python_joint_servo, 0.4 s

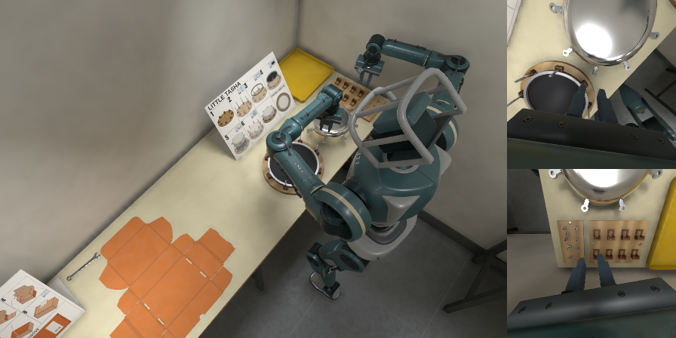R joints 75 74 -79 94 86 -88 -91, 439 -443 166, 0 0 -100, 93 35 0, 22. L joints 85 -7 -91 80 86 -89 27, 384 -129 165, 0 1 -100, -87 -49 0, 22. Torso joints 474. Base. Camera -107 607 1381, 40 -28 -88, -66 -75 -6
right.servo_j([1.317, 1.298, -1.371, 1.640, 1.496, -1.533, -1.597])
right.gripper.move(0.022)
left.servo_j([1.485, -0.130, -1.592, 1.399, 1.492, -1.555, 0.478])
left.gripper.move(0.022)
torso.move(0.474)
base.move(0.000, 0.000, 0.000)

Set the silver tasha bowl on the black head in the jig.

right.servo_j([1.317, 1.298, -1.371, 1.639, 1.495, -1.534, -1.598])
left.servo_j([1.485, -0.132, -1.592, 1.398, 1.491, -1.554, 0.478])
base.move(0.000, 0.000, -0.017)
